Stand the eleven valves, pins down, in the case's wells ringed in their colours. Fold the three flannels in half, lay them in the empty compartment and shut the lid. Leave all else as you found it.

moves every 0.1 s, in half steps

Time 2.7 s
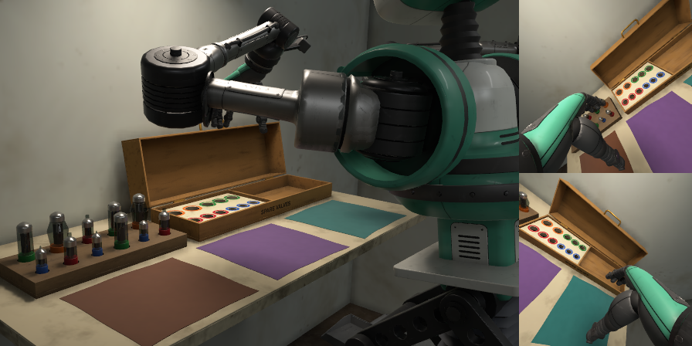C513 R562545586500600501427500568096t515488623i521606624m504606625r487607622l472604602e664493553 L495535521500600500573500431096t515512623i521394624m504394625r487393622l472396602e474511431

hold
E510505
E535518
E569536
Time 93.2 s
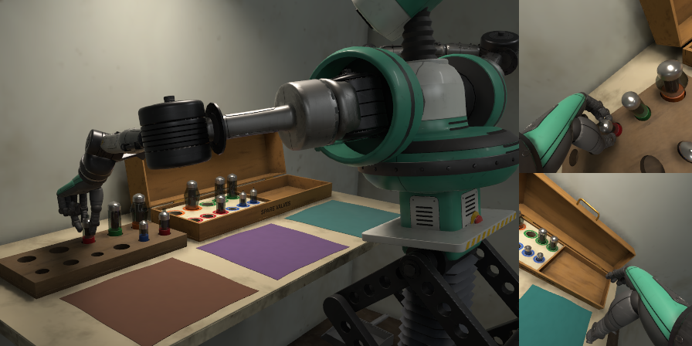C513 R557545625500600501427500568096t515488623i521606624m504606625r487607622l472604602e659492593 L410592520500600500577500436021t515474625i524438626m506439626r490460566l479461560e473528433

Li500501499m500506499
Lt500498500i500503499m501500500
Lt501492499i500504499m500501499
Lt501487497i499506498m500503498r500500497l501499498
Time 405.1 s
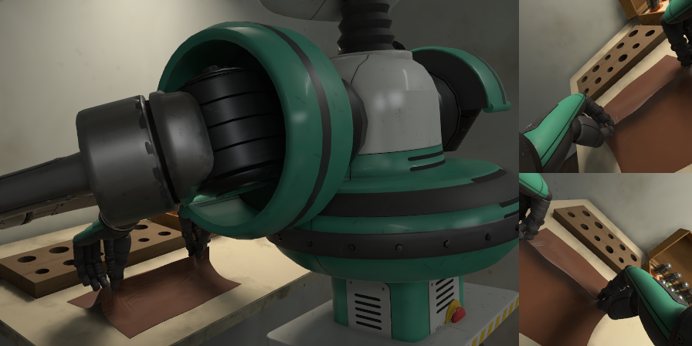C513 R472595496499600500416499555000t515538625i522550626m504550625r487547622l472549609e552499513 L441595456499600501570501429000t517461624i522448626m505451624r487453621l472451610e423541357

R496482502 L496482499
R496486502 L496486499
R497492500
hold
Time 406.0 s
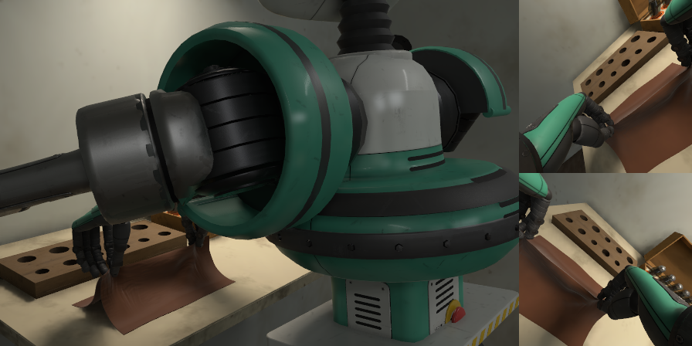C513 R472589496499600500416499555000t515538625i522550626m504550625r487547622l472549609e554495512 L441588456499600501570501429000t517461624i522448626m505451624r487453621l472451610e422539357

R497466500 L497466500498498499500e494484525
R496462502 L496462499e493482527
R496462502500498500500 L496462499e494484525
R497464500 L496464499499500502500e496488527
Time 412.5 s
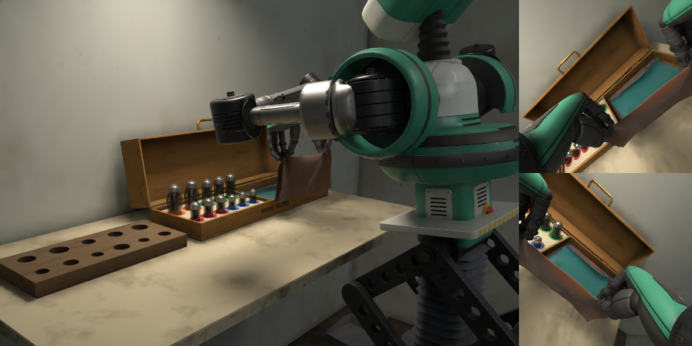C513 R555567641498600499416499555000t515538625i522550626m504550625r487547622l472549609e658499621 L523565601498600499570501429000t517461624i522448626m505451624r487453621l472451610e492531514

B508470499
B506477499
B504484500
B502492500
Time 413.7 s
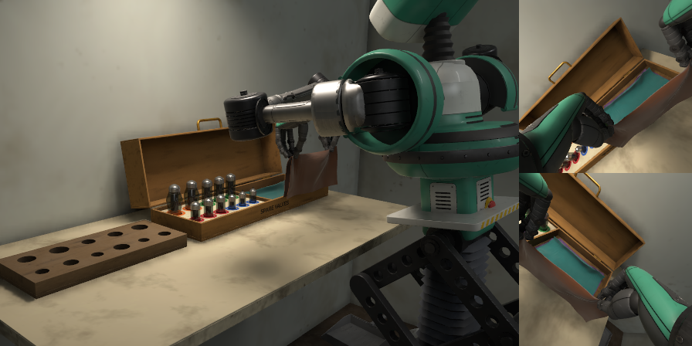C513 R560567651499600499416499555000t515538625i522550626m504550625r487547622l472549609e664499631 L529565611499600499570501429000t517461624i522448626m505451624r487453621l472451610e497531524

hold
R491498503 L491500503
R480498508 L480500508
R473498511501498498500 L472498510501498498500
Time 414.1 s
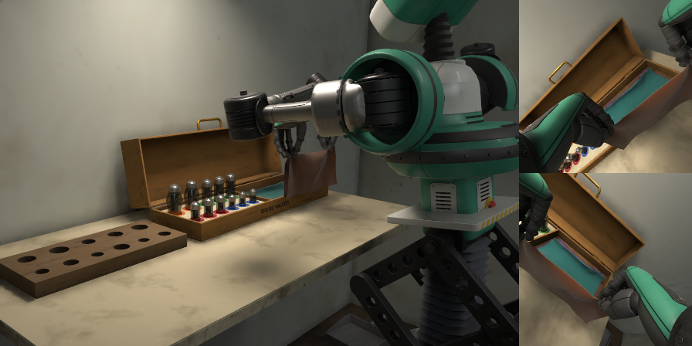C513 R558566652499600499416499555000t515538625i522550626m504550625r487547622l472549609e662498631 L527565612498600499570501429000t517461624i522448626m505451624r487453621l472451610e497531524

R469498513 L469498510
R469498513 L469500510
R472498512 L470502511500498500500
R475504512501500498500 L475506512
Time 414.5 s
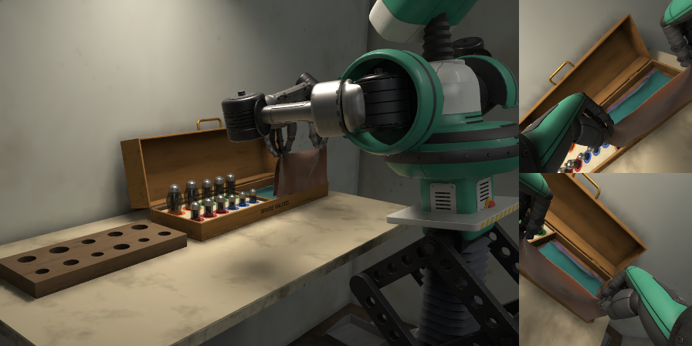C513 R552566654499600499416500554000t515538625i522550626m504550625r487547622l472549609e654494632 L521565614500600500571500430000t517461624i522448626m505451624r487453621l472451610e497531523

R477508513 L480512511
R482516509 L485520507
R488522507 L489524505
R495526504 L495524504
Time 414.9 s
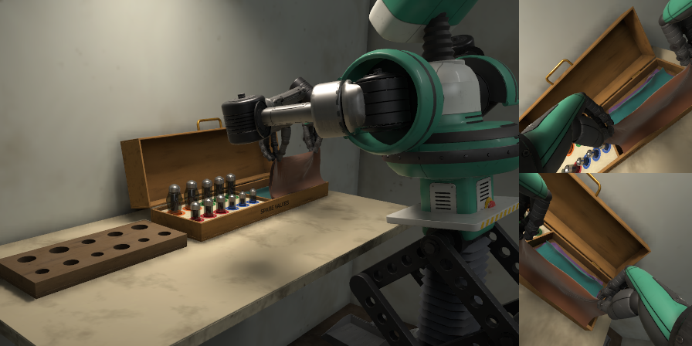C513 R548569656500600500416500554000t515538625i522550626m504550625r487547622l472549609e648493633 L517569616500600500571500430000t517461624i522448626m505451624r487453621l472451610e497532522

R498526503 L498526503
R496526502 L498526503
R495526504 L495526504
R490524508 L490524508
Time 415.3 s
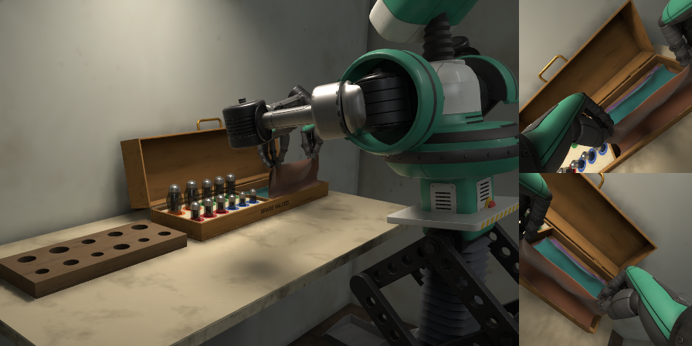C513 R547575657500600500416500554000t515538625i522550626m504550625r487547622l472549609e646495634 L516575617499600500571500430000t517461624i522448626m505451624r487453621l472451610e497535522

R485522511 L485522511e500502500
R481520514 L481520514
R481520514 L480520515
R480518515 L480520515
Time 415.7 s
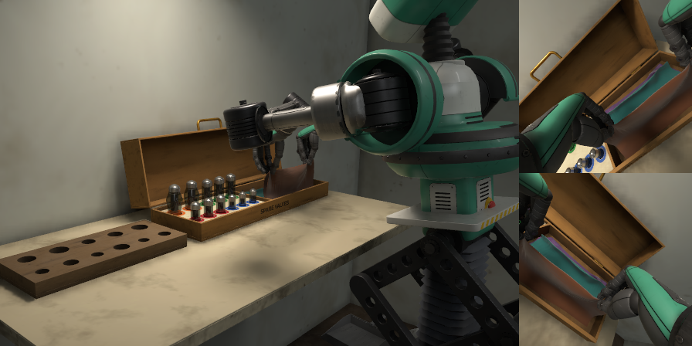C513 R544580660500600500416500554000t515538625i522550626m504550625r487547622l472549609e640496635 L513579620500600500571500430000t517461624i522448626m505451624r487453621l472451610e498536523

R480518515499500502500 L481518514
R480520515 L481518514
R482520516 L481520514
R480518515 L480520515
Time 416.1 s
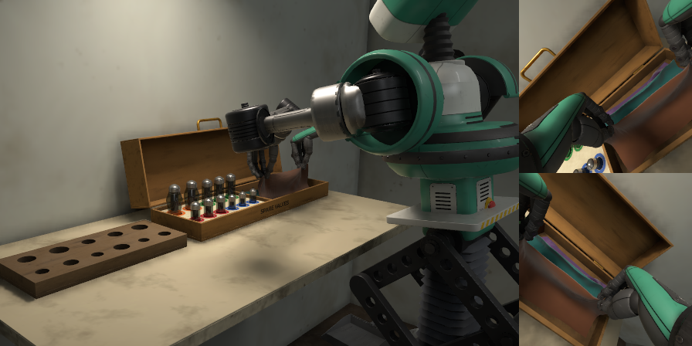C513 R539584664500600499416500554000t515538625i522550626m504550625r487547622l472549609e634498636 L509583623500600500572500430000t517461624i522448626m505451624r487453621l472451610e499537524

R480518515 L480518515
R480518515 L480518515
R480520515 L483520515
R480520515 L483520515
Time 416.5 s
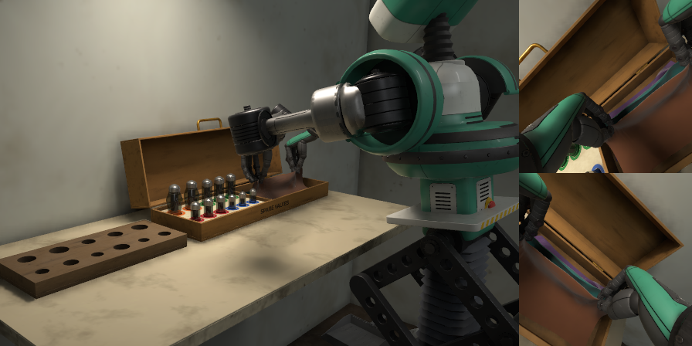C513 R535588667500600499416500554000t515538625i522550626m504550625r487547622l472549609e629501636 L504588626500600500572500430000t517461624i522448626m505451624r487453621l472451610e500539526

R480518515 L481518514
R480518515 L478518514
R480518515 L481518514
R483516515 L484516513
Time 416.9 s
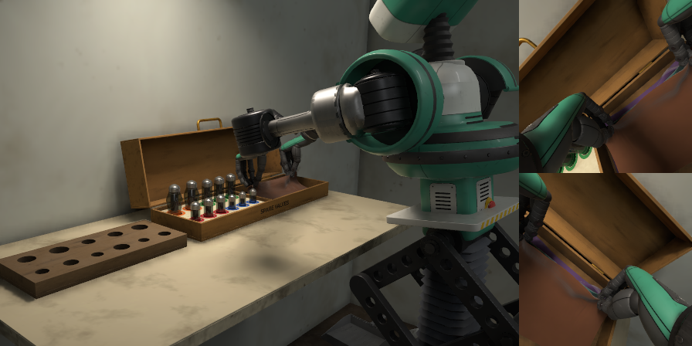C513 R531592670500600499416500554000t515538625i522550626m504550625r487547622l472549609e623504636 L500592630500600500572500430000t517461624i522448626m505451624r487453621l472451610e502540528

R486514510 L486514510
hold
R497500501
L500498500
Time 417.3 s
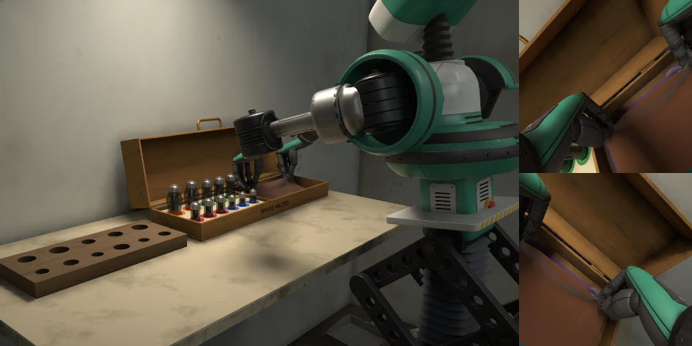C513 R529594672500600499416500554000t515538625i522550626m504550625r487547622l472549609e621506636 L498594631500600500572500430000t517461624i522448626m505451624r487453621l472451610e503541529

R500498500 L500498500
Rt502520493 Lm500502499
Rt501513495i499496498m500501499r499505501l499505500 Lt499490496i498505498m500497500r500495501l499495500
Rt500499498i500509500m500511500r499514501l499511501 Lt499503499i499493500m499488501r500489501l498487501
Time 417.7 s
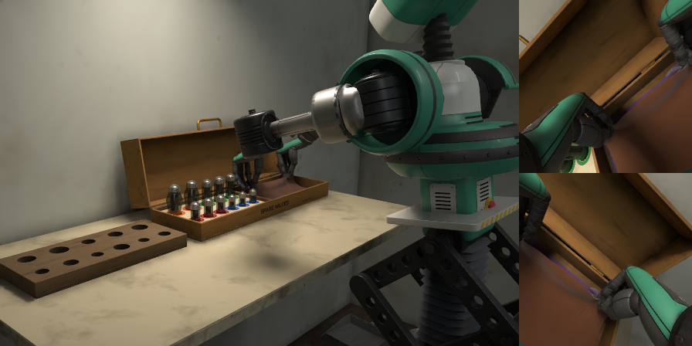C513 R529594672500600500416500554000t515538625i521551626m504551625r487550622l472552609e621506636 L498594631500600500572500430000t516461624i522447626m504449624r487450622l472448610e503541529

Rt500489499i500516501m500514500r500516500l500517500 Lt498512500i499485499m499483501r499481500l500482500
Rt500486500i500517499m500513500r500517500l501517500 Lt499515501i499484499m500484501r501486500l501486500
Rm500510501r501510499l501510499 Li500489500r501492499l501493499
Rt500495500l501505499 Lt500504500r501495500l501495499
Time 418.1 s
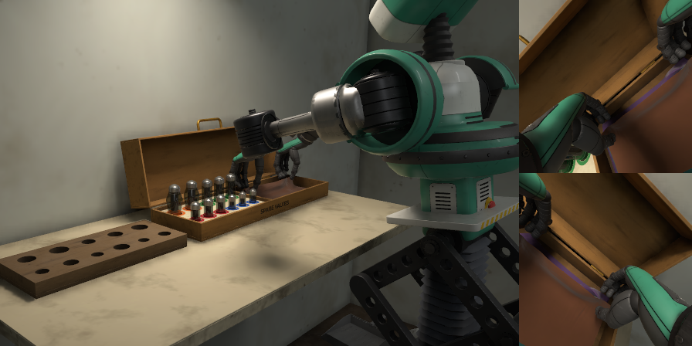C513 R529594672500600500416500554027t515525624i521568625m504567625r487568622l472570609e621506636 L498593631500600500572500430028t515475624i521432625m504432625r488434621l472432610e503541529

Rt500499500i500501500m500502500 Lt500501500m500499500
Rl500501500
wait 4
R500496500 L500496500
R500492500 L500492500
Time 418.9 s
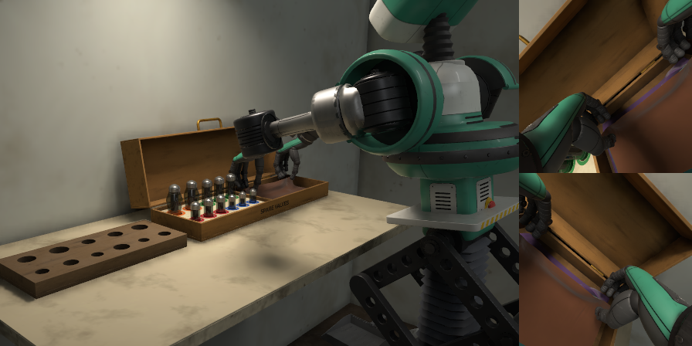C513 R529594672500600499416500554028t515525624i521568625m504568625r488569621l472571609e621506636 L498593631500600500572500430029t515475624i521431626m504431625r488431622l473429609e503541529

R503484499 L503484499e496486499
R505476496 L505476496
R509464494 L510464492
R515454489 L512454489
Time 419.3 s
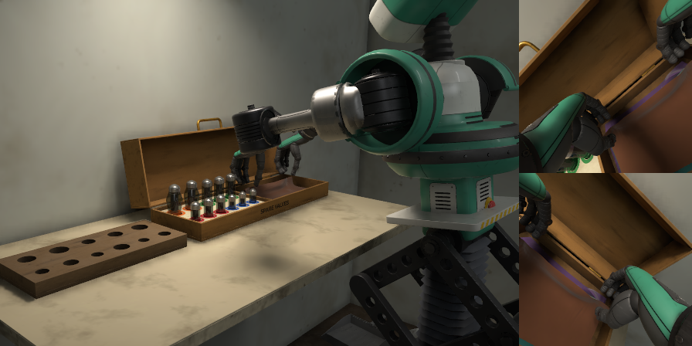C513 R530590671500600500416500554028t515525624i521568625m504568625r488569621l472571609e623503636 L499589630500600500572500430029t515475624i521431626m504431625r488431622l473429609e502538528

R524446483 L521446483
R531446475 L531444475
R541448468 L541446468
R549452463 L548452462
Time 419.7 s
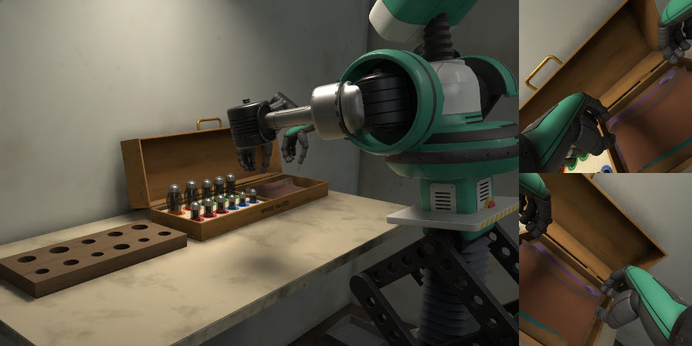C513 R535580667500600500416500554028t515525624i521568625m504568625r488569621l472571609e633497636 L504579627499600500572501430029t515475624i521431626m504431625r488431622l473429609e499535525

R553460458 L552460460e487484484
R555468458 L553468458e489484485
R550478462e562502494 L549476463
R541486468 L541484468
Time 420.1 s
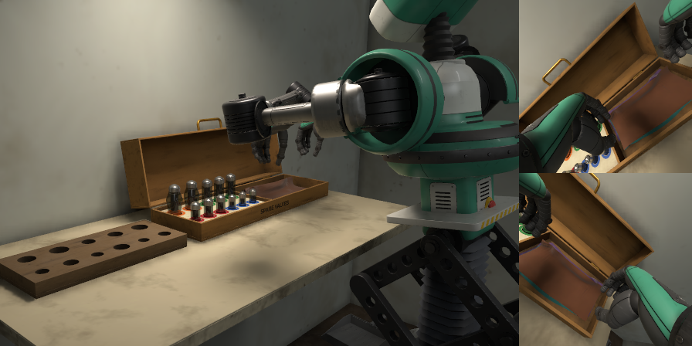C513 R547571658499600500416499554028t515525624i521568625m504568625r488569621l472571609e647494634 L516571617499600500572501430029t515475624i521431626m504431625r488431622l473429609e497532522

R527492478 L529492479
R516496487 L516496487
R507498493 L509500494
hold
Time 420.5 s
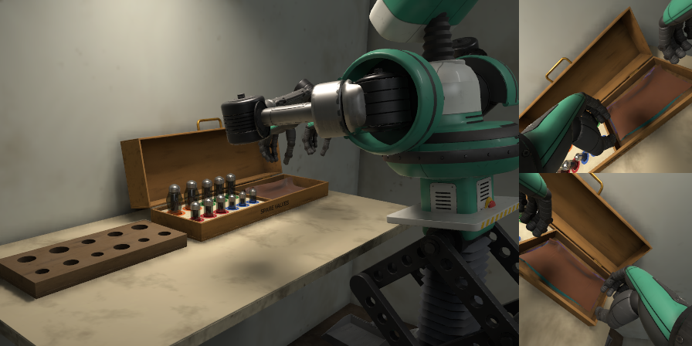C513 R551570654499600500416500554028t515525624i521568625m504568625r488569621l472571609e652495633 L520569614499600500572501430029t515475624i521431626m504431625r488431622l473429609e496532522

hold
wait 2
L500498500
R504498498 L503496499
R504496498
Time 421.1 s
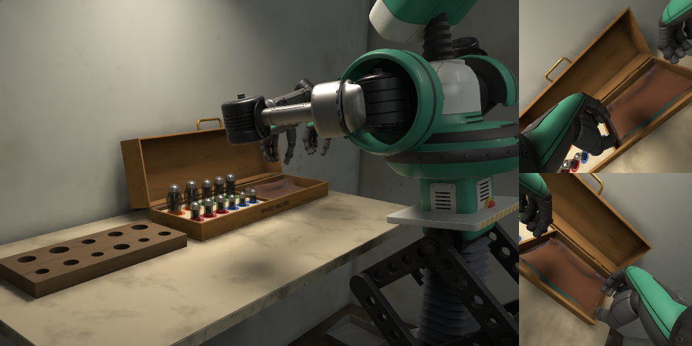C513 R551570654500600499416500554028t515525624i521568625m504568625r488569621l472571609e652495633 L521569614499600500571500430029t515475624i521431626m504431625r488431622l473429609e496532522

L503496499
L501498498
hold
Rt500499500i500501500m500502500r500501500l500501500
R504498501t500493500i500507500m500507500r500507500l500507500 L497492501t500506500i500494500m500494500r500494500l500494500
